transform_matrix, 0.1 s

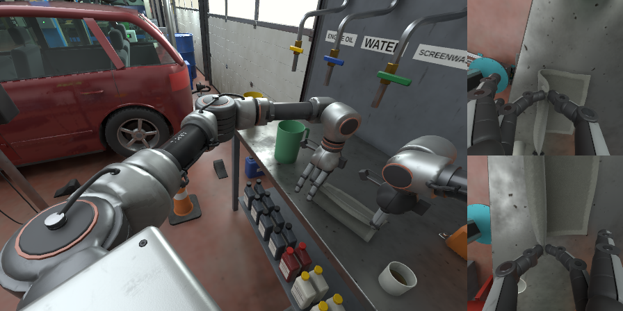R 626 18 82, 5 -1 -100, 99 -14 5, 0, tips 0 -11 145, 23 88 141, 0 7 147, -23 88 141. L 652 207 81, -1 0 -100, 99 -14 0, 1, tips 0 12 143, 23 -78 145, 0 -6 142, -23 -77 145. Base. Camera 109 62 565, 56 57 -61, 71 -70 0
right matrix: 0.141 0.989 0.051 0.626 0.990 -0.140 -0.008 0.018 -0.001 0.052 -0.999 0.082; gripper: 0.000; thumb: 0.000 -0.011 0.145; index: 0.023 0.088 0.141; middle: 0.000 0.007 0.147; ring: -0.023 0.088 0.141
left matrix: 0.138 0.990 -0.005 0.652 0.990 -0.138 -0.002 0.207 -0.002 -0.005 -1.000 0.081; gripper: 0.001; thumb: 0.000 0.012 0.143; index: 0.023 -0.078 0.145; middle: 0.000 -0.006 0.142; ring: -0.023 -0.077 0.145
base: 0.000 0.000 0.000

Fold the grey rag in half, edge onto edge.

right matrix: 0.141 0.989 0.052 0.663 0.990 -0.141 -0.008 0.010 -0.001 0.053 -0.999 0.067; thumb: 0.000 0.016 0.130; index: 0.023 0.090 0.139; middle: 0.000 -0.035 0.118; ring: -0.023 0.090 0.139
left matrix: 0.137 0.991 -0.003 0.689 0.991 -0.137 0.000 0.199 -0.001 -0.003 -1.000 0.066; gripper: 0.000; thumb: 0.000 -0.009 0.132; middle: 0.000 0.021 0.126; ring: -0.023 -0.078 0.145
